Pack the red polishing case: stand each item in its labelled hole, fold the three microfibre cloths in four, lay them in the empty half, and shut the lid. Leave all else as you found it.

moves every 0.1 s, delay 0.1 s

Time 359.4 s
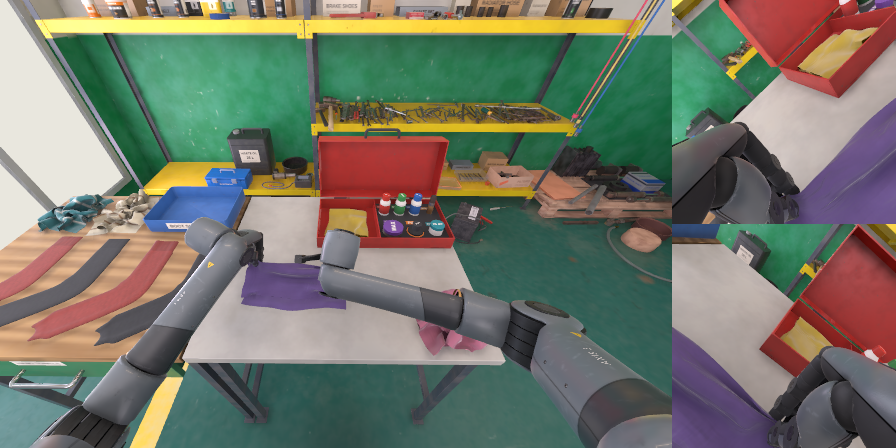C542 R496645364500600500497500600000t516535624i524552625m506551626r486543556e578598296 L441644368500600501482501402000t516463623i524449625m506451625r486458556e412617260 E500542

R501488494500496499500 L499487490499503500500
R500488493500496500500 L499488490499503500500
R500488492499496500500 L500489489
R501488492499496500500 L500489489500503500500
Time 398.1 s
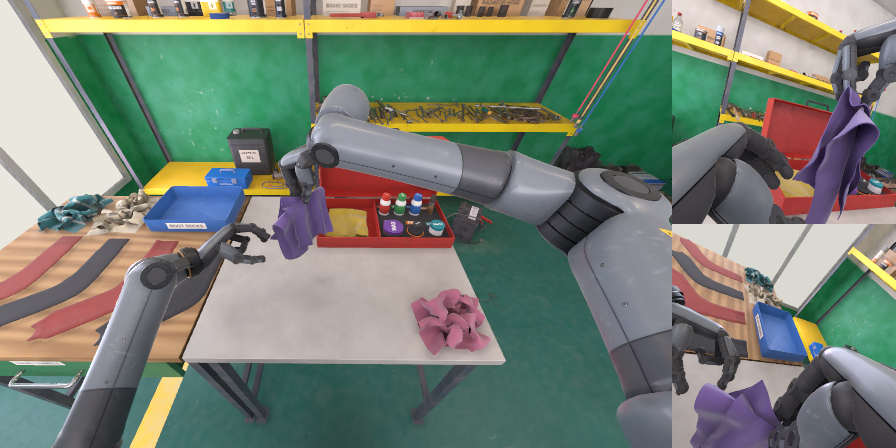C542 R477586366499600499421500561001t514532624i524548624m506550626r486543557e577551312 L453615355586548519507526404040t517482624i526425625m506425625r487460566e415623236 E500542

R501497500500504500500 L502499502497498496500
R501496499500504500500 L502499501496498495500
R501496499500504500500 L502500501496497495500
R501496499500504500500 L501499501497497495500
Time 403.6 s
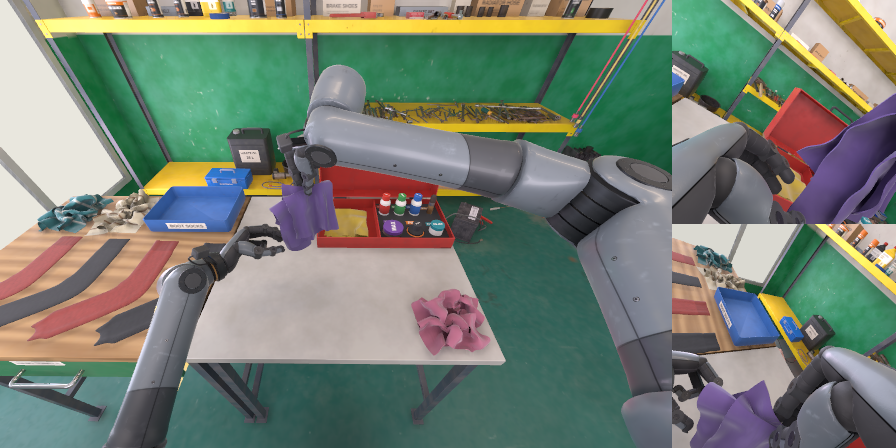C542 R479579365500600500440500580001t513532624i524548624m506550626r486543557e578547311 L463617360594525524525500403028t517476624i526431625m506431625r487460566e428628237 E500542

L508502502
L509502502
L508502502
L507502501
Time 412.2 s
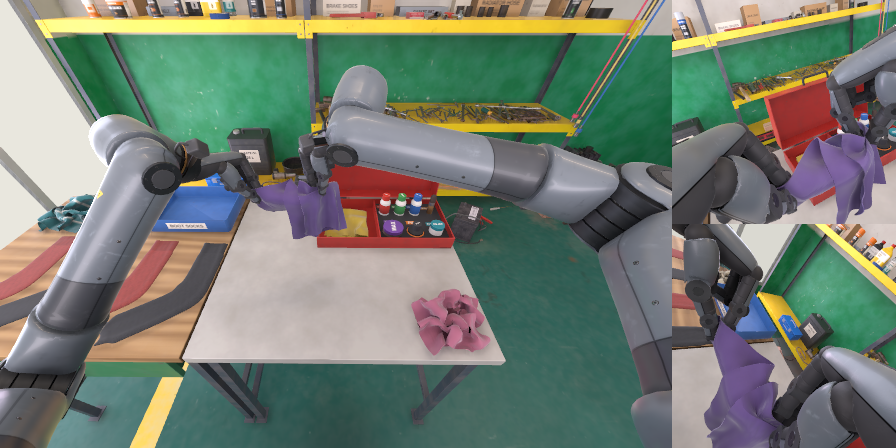C542 R487580365500600500440500580001t513532624i524548624m506550626r486543557e584548309 L456579359543590503490508401000t516457623i524448625m506453624r486457557e398598274 E500542

R502500500 L499490499500502506500
L499491499500502506500
R501500500 L500493499500502505500
L500496500
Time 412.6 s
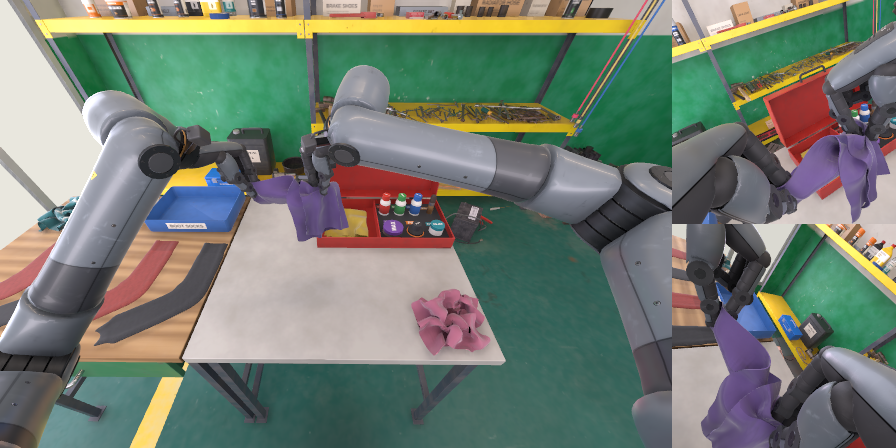C542 R488580366500600500440500580001t513532624i524548624m506550626r486543557e584548309 L455575359536593501486507401000t516457623i524448625m506454624r486457557e397593278 E500542

hold
L500499500
R501499499
Re501495499
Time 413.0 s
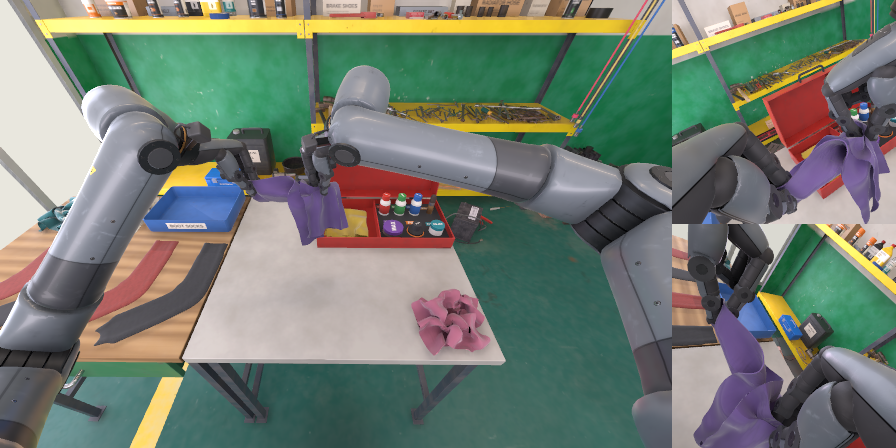C542 R488580365500600500440500580001t513532624i524548624m506550626r486543557e585548309 L455575359535594501486507401000t516457623i524448625m506454624r486457557e397593278 E500542

R500500500
hold
Rt508538483
Rt507531488i499488494m500486491r500500501
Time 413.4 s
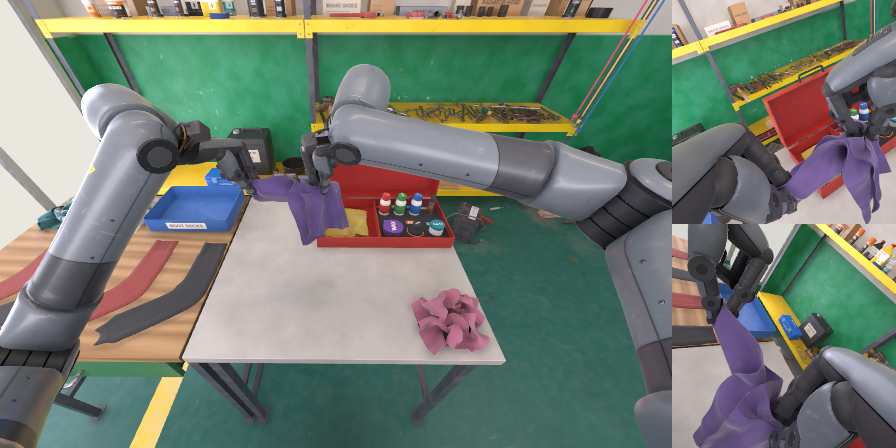C542 R488579366500600499440500580001t513532624i524548624m506550626r486543557e585547309 L455574359535593501486507401000t516457623i524448625m506454624r486457557e397593278 E500542

Rt505512496i500505500m500503497r500499505
Rt504495500i502517502m500517500r500498507
Rt503490500i502519501m500517499r500499506
Rt502486501i502518499m500516499r500499505
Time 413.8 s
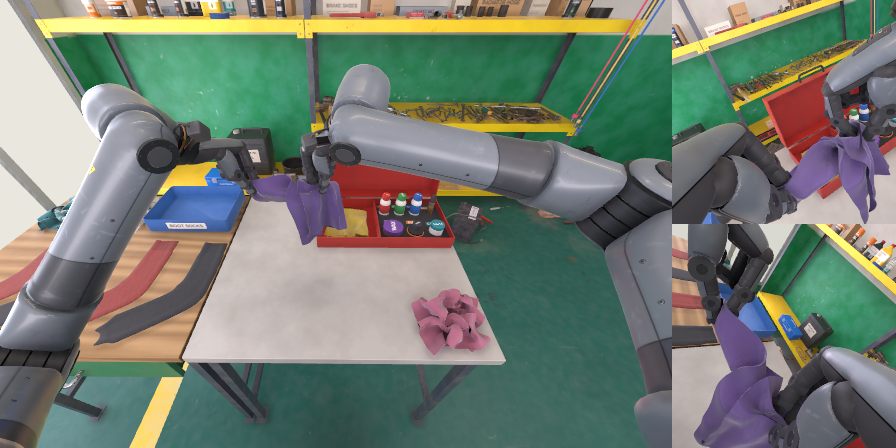C542 R488579366500600500440500580017t517530623i525562626m506564625r487541563e585547309 L455574359535593501486507401000t516457623i524448625m506454624r486457557e397593278 E500542

Rt500493500i501509499m500507499r500499504
Rt500498500i500503499m500502500
Ri500499500r500500501
hold
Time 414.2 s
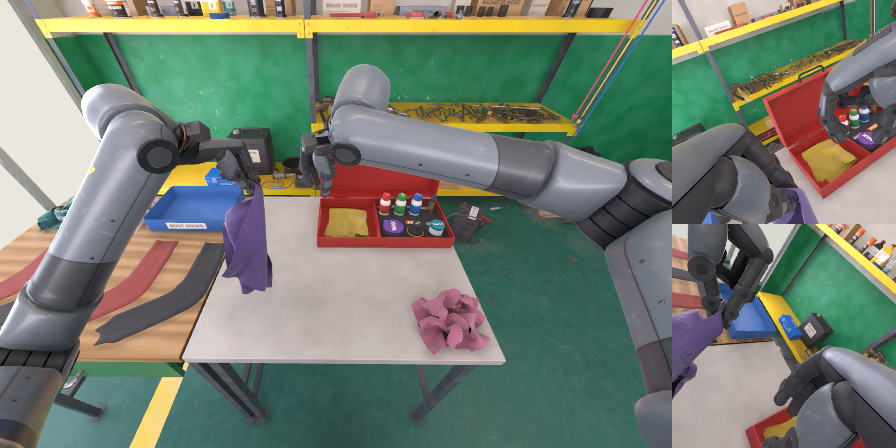C542 R488579366500600500440500580031t517523623i526570624m506571624r487540567e585547309 L455574359535593501486507401000t516457623i524448625m506454624r486457557e397593278 E500542

hold
hold
hold
hold
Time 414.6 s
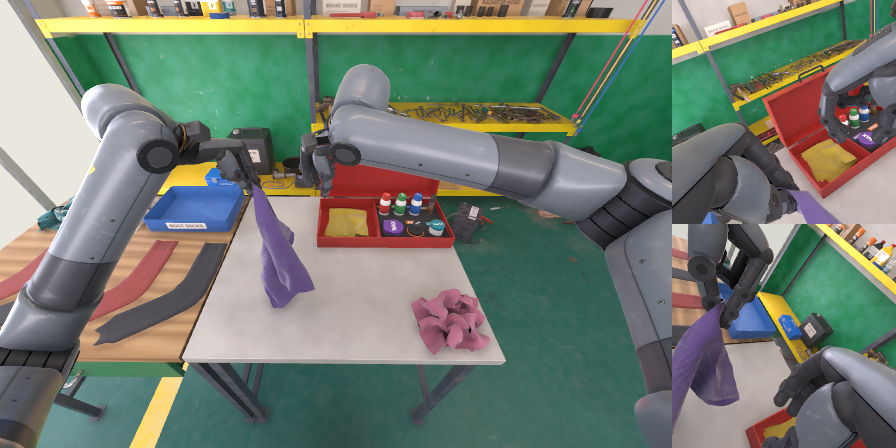C542 R488579366500600500440500580031t517523623i526570624m506570624r487540567e585547309 L455574359535593501486507401000t516457623i524448625m506454624r486457557e397593278 E500542

hold
hold
hold
hold
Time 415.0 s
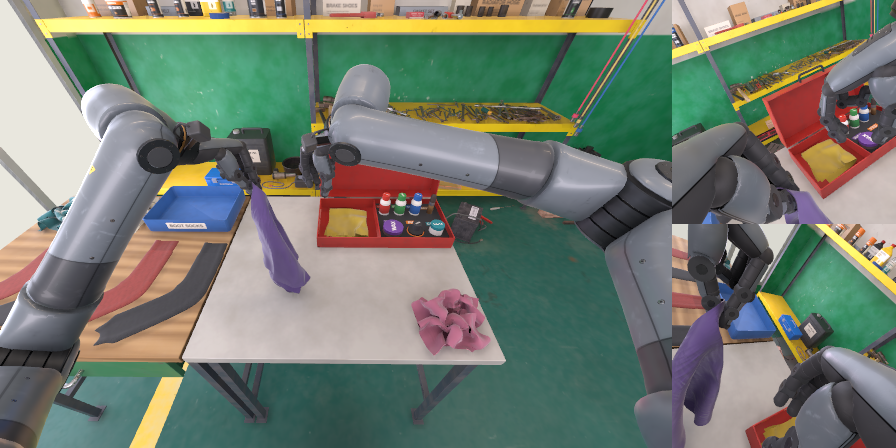C542 R488579366500600500440500580031t517523623i526570624m506570624r487540567e585547309 L455574359535593501486507401000t516457623i524448625m506454624r486457557e397593278 E500542

hold
R503500499
R506500499501501500500 L500499500
R511500498501502500500 L500498499
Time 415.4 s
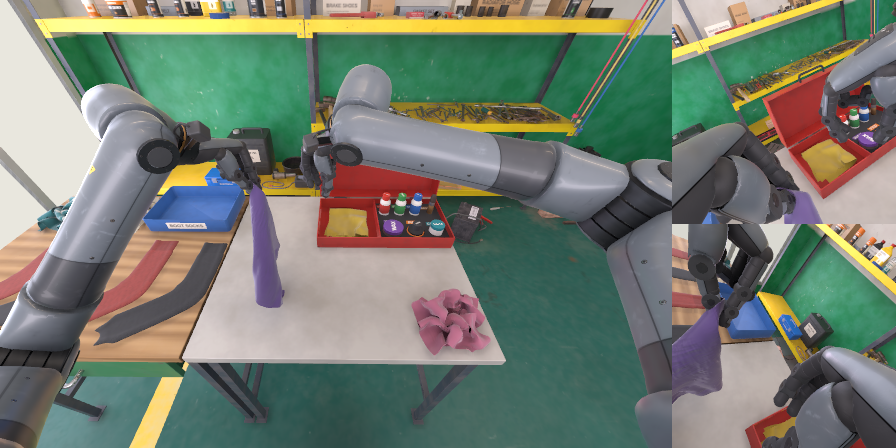C542 R490579365500600500441500581030t517523623i526570624m506571624r487540567e586547308 L455574359536593501486507401000t516457623i524448625m506454624r486457557e397593278 E500542

R515500498500503501500 L500497499
R518501497500504502500 L500496499
R519503497499504503500 L500495500
R514505497499504505500 L500495500
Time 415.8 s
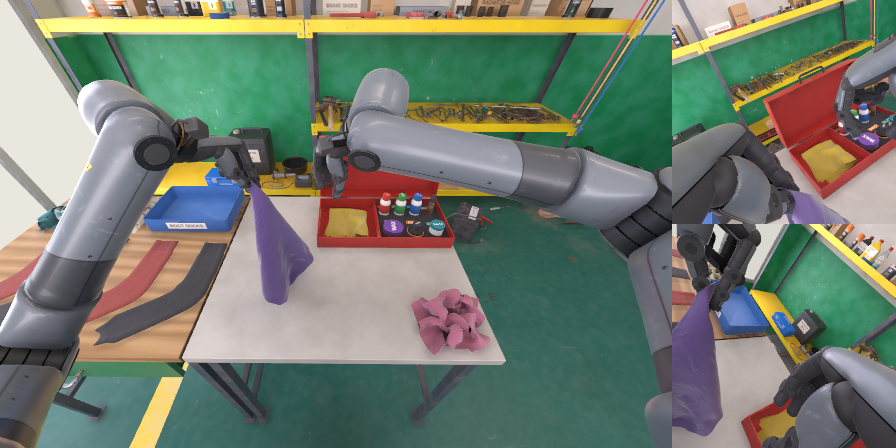C542 R497580364496600500446498584030t517523623i526570624m506570624r487540567e593548305 L455572359535593501486507401000t516457623i524448625m506454624r486457557e397592279 E500542

R507506498499504506500 L500496500500500501500
R503506499499504507500 L500496500
R502507499499504507500 L499496500
R502507499499503507500 L499496500
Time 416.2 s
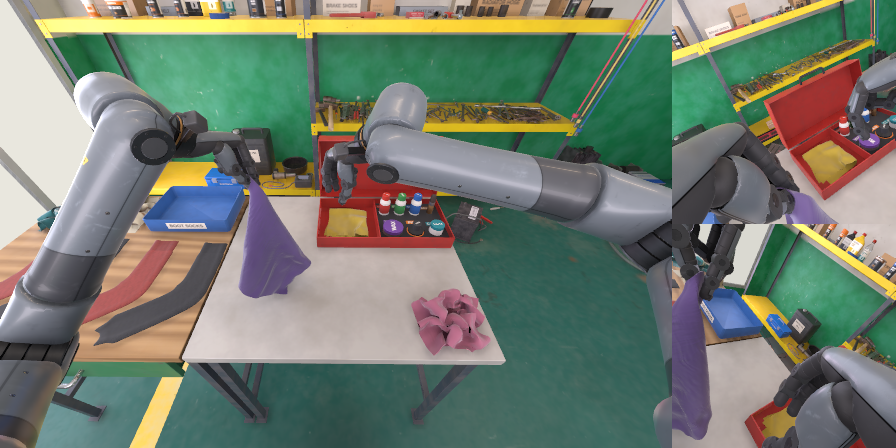C542 R498583364485599499452494587030t517523623i526570624m506570624r487540567e597551302 L455571359535594501486507401000t516457623i524448625m506454624r486457557e397591280 E500542

R501506498499503507500 L500496499
R502507498498504506500 L500495499
R502507499498504506500 L500495500
R501506499499503507500 L500496500
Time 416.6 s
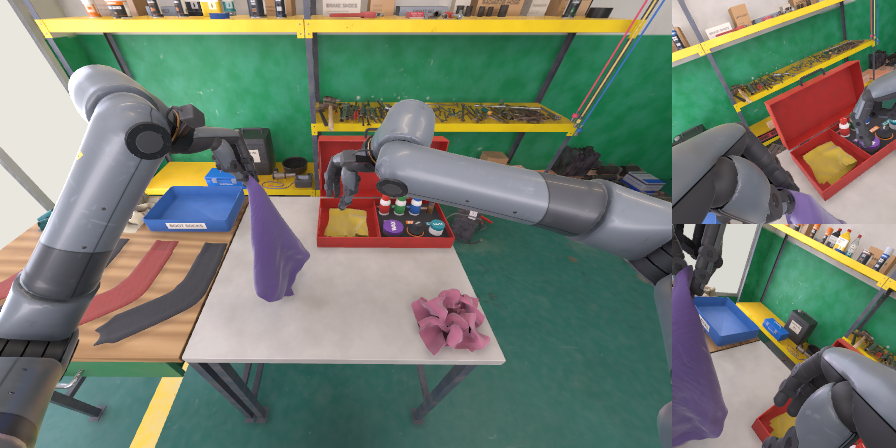C542 R498586363475597497457492590030t517523623i526570624m506570624r487540567e600555299 L455569359535594501486506401000t516457623i524448625m506454624r486457557e397590281 E500542

R501507498499503507500 L500496500
R502507498499503507500 L500495499
R502507498499503507500 L500495499
R501507499499504507500 L500496500
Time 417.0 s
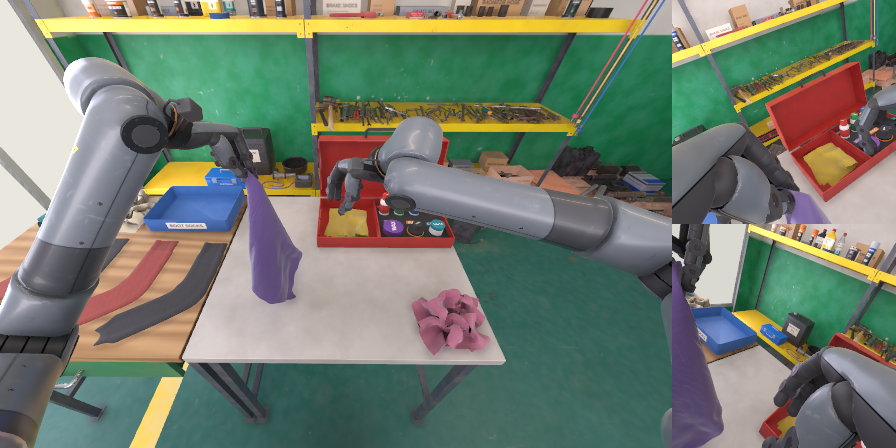C542 R499589362466594497462489592030t517523623i526570624m506570624r487540567e604559297 L455567359535594501486507401000t516457623i524448625m506454624r486457557e397589282 E500542

R501507499499504507500 L500496500
R501507498499503506500 L499496500
R501507498499503506500 L499495499
R502507498499504507500e507506492 L500495499
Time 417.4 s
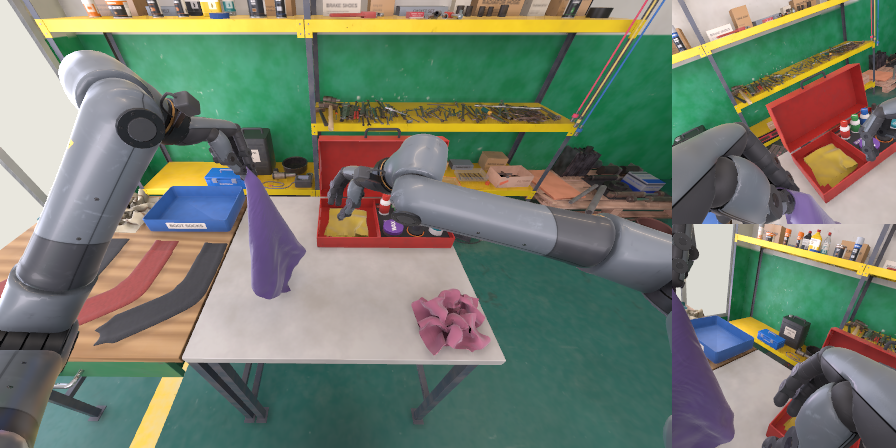C542 R499592362457590497468488594030t517523623i526570624m506570624r487540567e606563294 L455565359535594501486507401000t516457623i524448625m506454624r486457557e397588283 E500542

R502507499499504507500 L501495500
R501507499499503507500 L500496500
R501507498499503507500 L500496500
R501507498499503507500 L500496500
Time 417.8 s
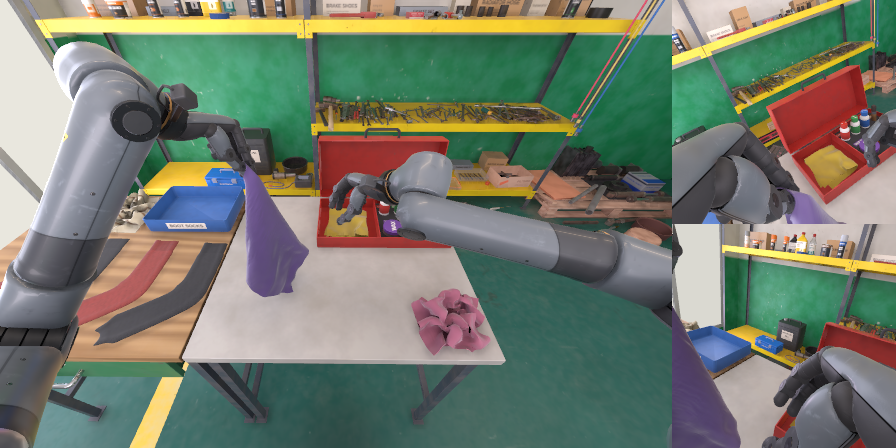C542 R499595361446584498476487596030t517523623i526570624m506570624r487540567e608567291 L455563359535594501486507401000t516457623i524448625m506454624r486457557e398587283 E500542

R501507498499503507500 L500496499
R501507498499504507500 L499496499
R501507498499504507500 L499495500
R501507498499503507500 L500495500
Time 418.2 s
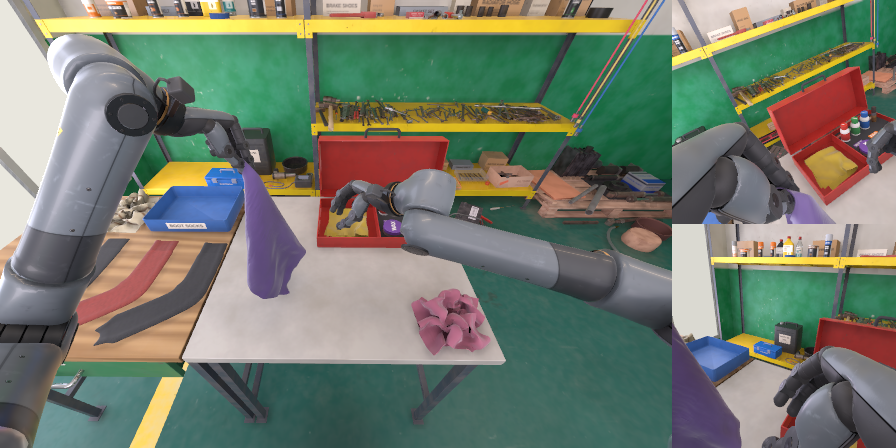C542 R499597361438579500482486597030t517523623i526570624m506570624r487540567e610572287 L455562359535594501486507401000t516457623i524448625m506454624r486457557e398586284 E500542

R501508499499503506500 L500496499
R501508499499503506500 L500497499
R502507498499504507500 L500496500
R501507498499504507500 L500495500
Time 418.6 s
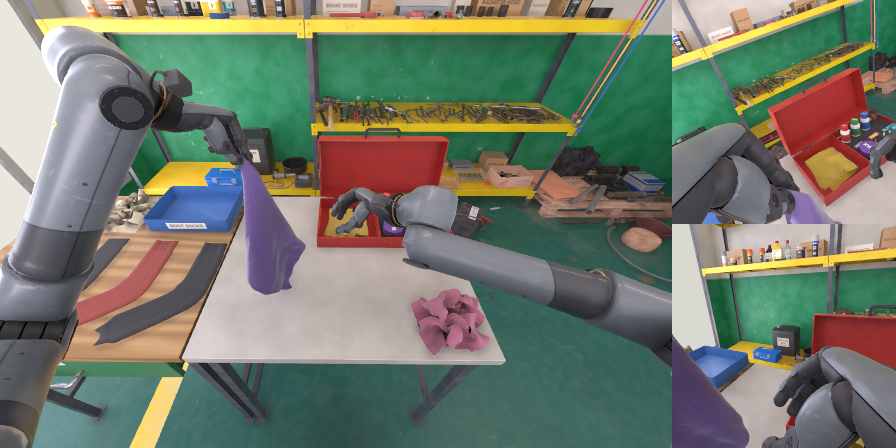C542 R500600360430571502489487599030t517523623i526570624m506570624r487540567e611578284 L455560358535594501486506401000t516457623i524448625m506454624r486457557e398585285 E500542

R500508498499503507500 L500495499
R501508498499503507500 L499496499
R501508498499504507500 L499496500
R501507499499504507500 L500496500
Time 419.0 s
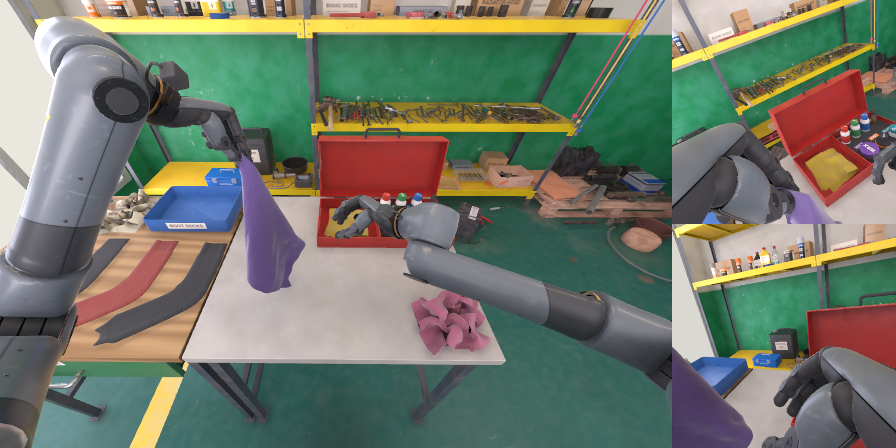C542 R499603359423563505496488599030t517523623i526570624m506570624r487540567e610586279 L454558358535594501486507401000t516457623i524448625m506454624r486457557e398583286 E500542

R501507498499503507500 L500496499
R501508498499503507500 L500496499
R500508498499503507500 L500495500
R500507498498504507500 L499495500
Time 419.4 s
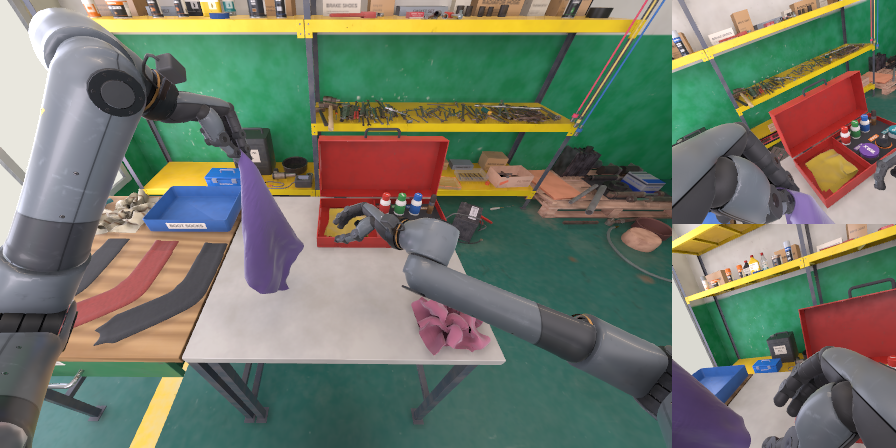C542 R500606359418556507501489599030t517523623i526570624m506570624r487540567e609594274 L454556358535594501486507401000t516457623i524448625m506454624r486457557e398582287 E500542

R501507498498504506500 L499496500
R501508498499503506500 L500496499
R501508498500503507500e494516487 L500496499
R500508498499504507500e492517486 L500495500
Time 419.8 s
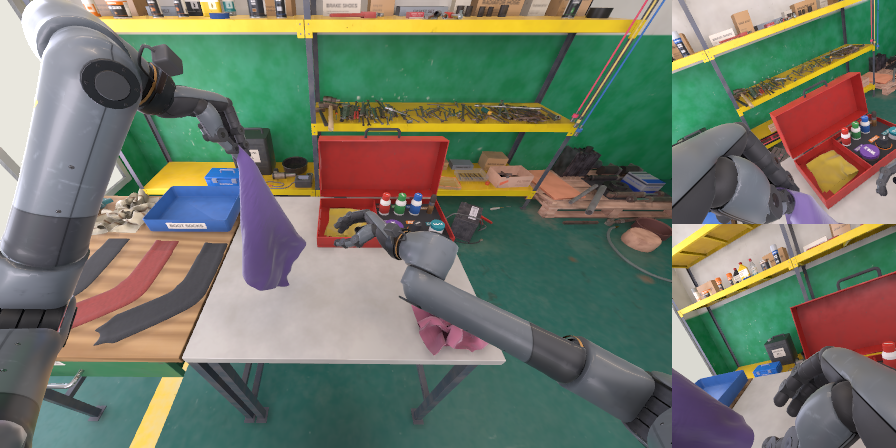C542 R500609358412547511508492599030t517523623i526570624m506570624r487540567e606601269 L454554358535594501486506401000t516457623i524448625m506454624r486457557e398581287 E500542

R500507498499504507500 L500495500
R501508498499503507500 L500496499
R501508497499503507500 L500496499
R500507497499504507500 L500495500
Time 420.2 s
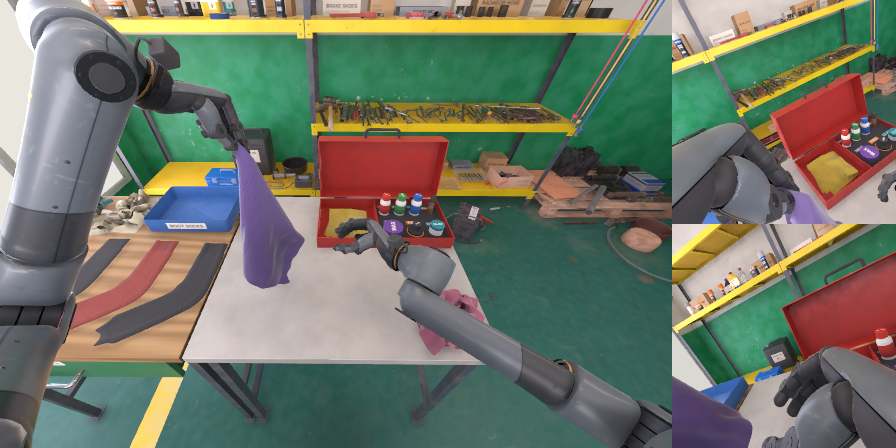C542 R500612357408537515514496599030t517523623i526570624m506570624r487540567e602609262 L454553358535594501485507401000t516457623i524448625m506454624r486457557e398580288 E500542

R500507498499504507500 L499496500
R500507498499503506500 L499497499
R500506498499502505500 L500497499e495494498
R500505499499502504500 L500497500e492490497
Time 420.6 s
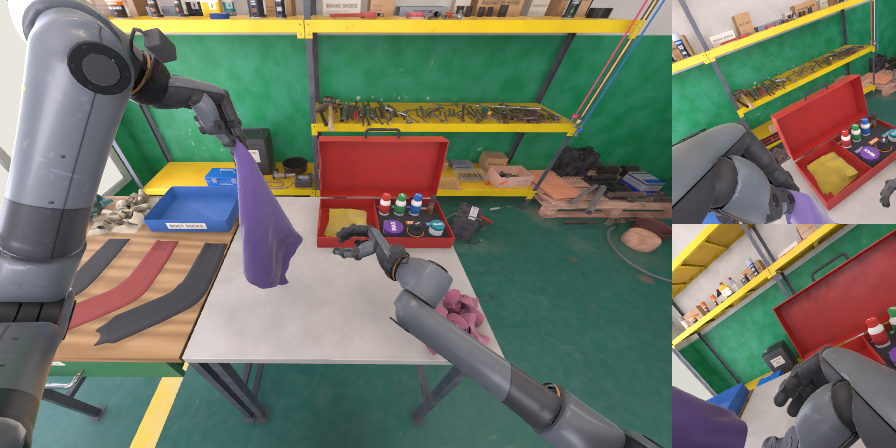C542 R500615357406530518518499598030t517523623i526570624m506570624r487540567e597615256 L454551358535594501486507401000t516457623i524448625m506454624r486457557e397578288 E500542

Le494494497
hold
R500500500
hold
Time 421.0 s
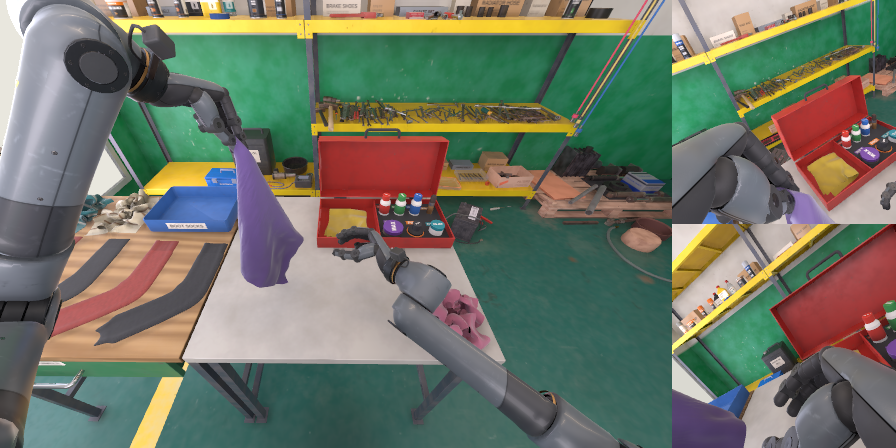C542 R500615357406529519520499598030t517523623i526570624m506570624r487540567e596616255 L454551358535594501486507401000t516457623i524448625m506454624r486457557e396577287 E500542

hold
hold
hold
hold
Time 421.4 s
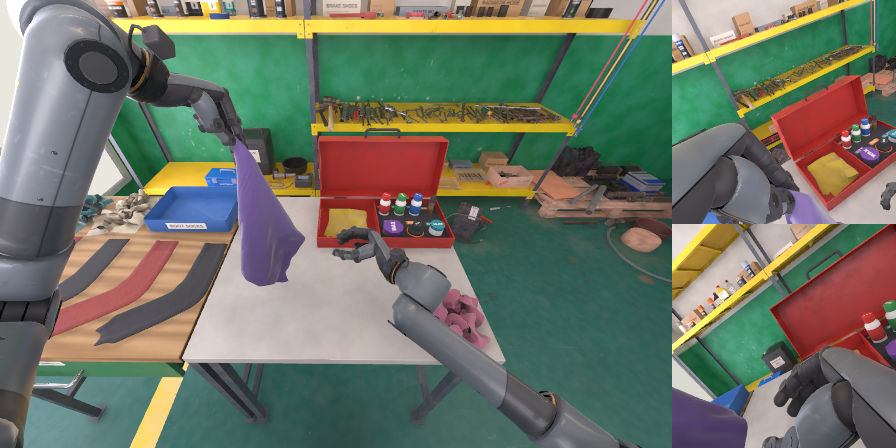C542 R500615357406529519520499598030t517523623i526570624m506570624r487540567e596616255 L454551358535594501485507401000t516457623i524448625m506454624r486457557e396577287 E500542

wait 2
L500499499500502500500
L500499500500504501500
L500500500500505501500
L501500500501507501500
L501500500501508501500
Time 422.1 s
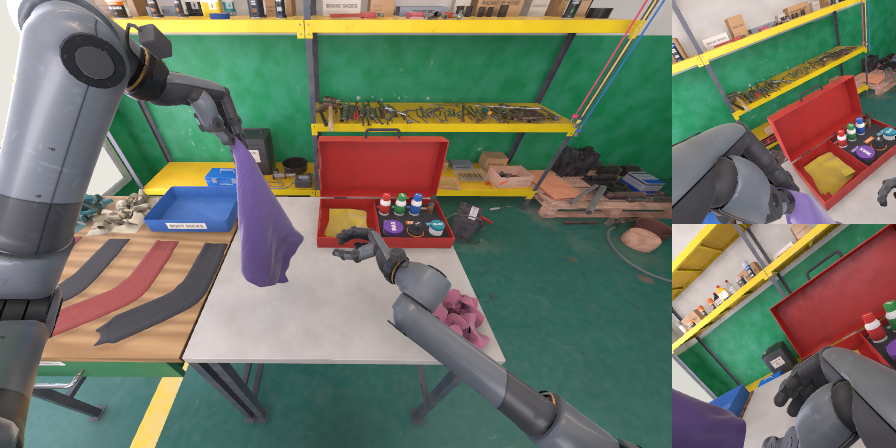C542 R500615357406529519520499598030t517523623i526570624m506570624r487540567e596616255 L454551358534594499479507402000t516457623i524448625m506453624r486457557e396577288 E500542

L500499500500510501500
L500499501500512501500
L500500501501513501500
L500500501501514501500
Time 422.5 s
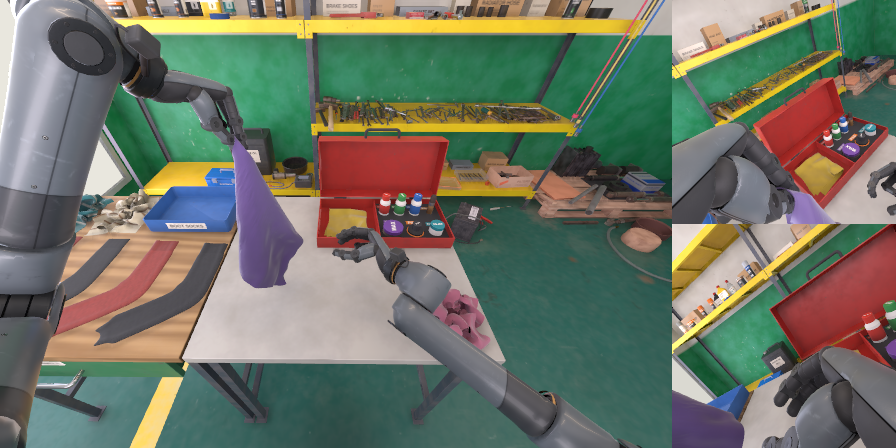C542 R500615357406529519520499598030t517523623i526570624m506570624r487540567e596616255 L454551358532595494461507408000t516457623i524448625m506453624r486457557e397576289 E500542

L500499500501514501500
L500499500501514502500
L500500500501514502500
L501500500501514501500
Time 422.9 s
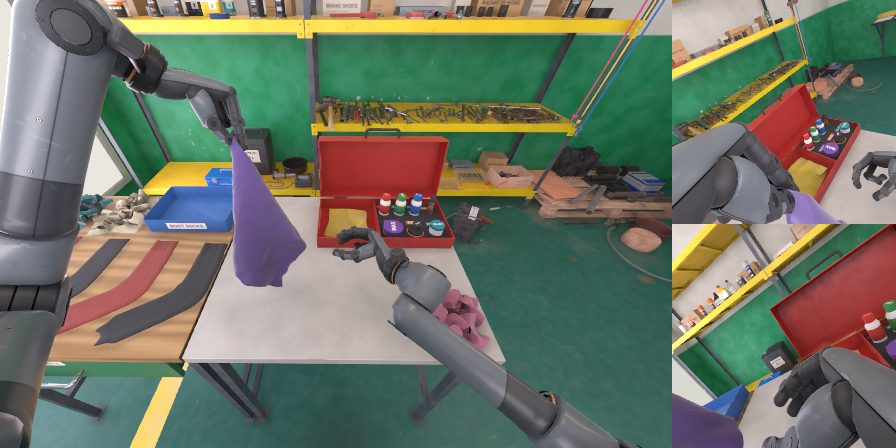C542 R500615357406529519520499598030t517523623i526570624m506570624r487540567e596616255 L454551358528595490444507417000t516457623i524448625m506453624r486457557e399575291 E500542

L501500500501515501500e500491503
L501500501501515501500e495487500
L500499500501514501500
L500499500501514502500e500488503
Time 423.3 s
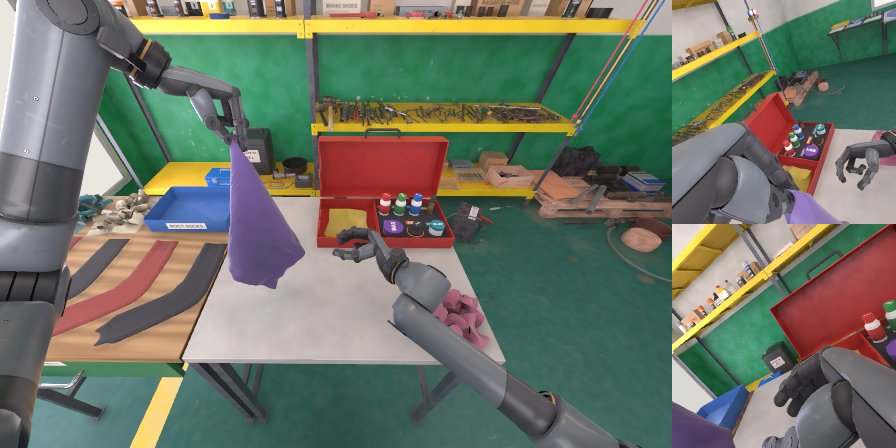C542 R500615357406529519520499598030t517523623i526570624m506570624r487540567e596616255 L454551358523596485425508434000t516456623i524448625m506453624r486457557e399570293 E500542

L501500500501514502500e499485503
L500500500501514501500
L500500500501514501500e502488504
L501499500501514501500e500484503
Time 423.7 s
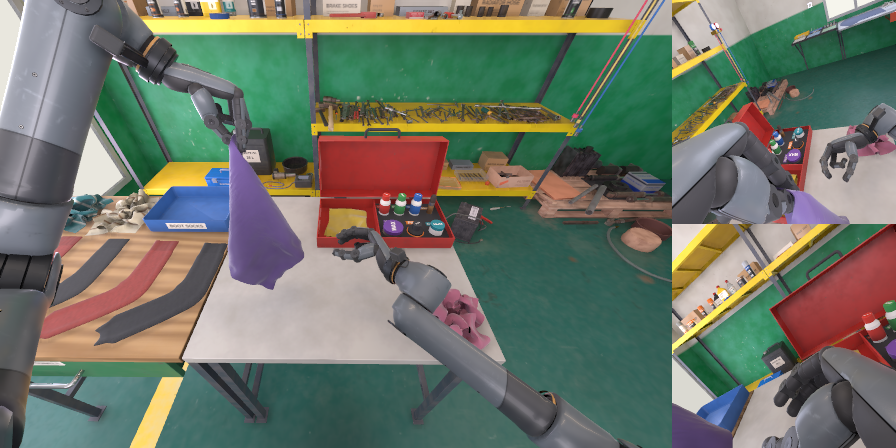C542 R500615357406529519520499598030t517523623i526570624m506570624r487540567e596616255 L454551358517597482412507452000t516456623i524448625m506453624r486457557e399565294 E500542

L500499500501514501500e500482503
L500500500501514502500e502485503
L501499500501513502500e503486503
L501500500501512501500e503485504
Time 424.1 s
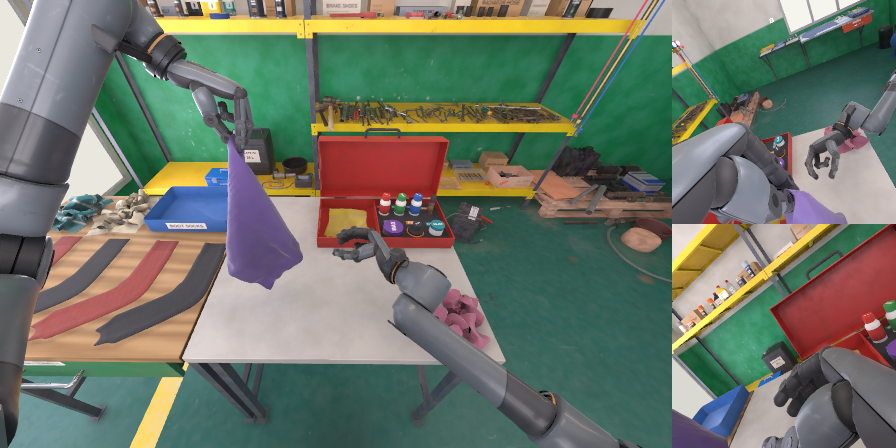C542 R500615357406529519520499598030t517523623i526570624m506570624r487540567e596616255 L454551358511597481404505472000t516456623i524448625m506453624r486457557e400558296 E500542

L500500500501511501500
L500499500501509501500e503491504
L501499500500507501500
L500500499500506500500e501491501
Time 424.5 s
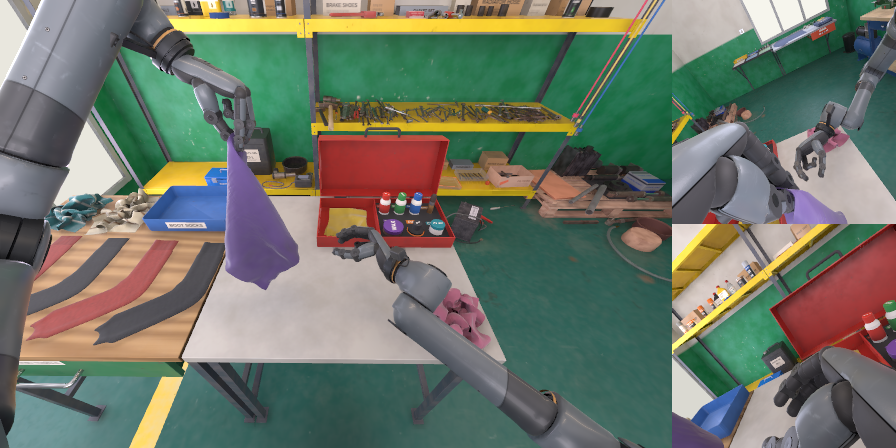C542 R500615357406529519520499598030t517523623i526570624m506570624r487540567e596616255 L454551358507598481401504484000t516456623i524448625m506453624r486457557e402553297 E500542

L500500500500504500500
L500499500500502500500e499493499
L500500500
hold
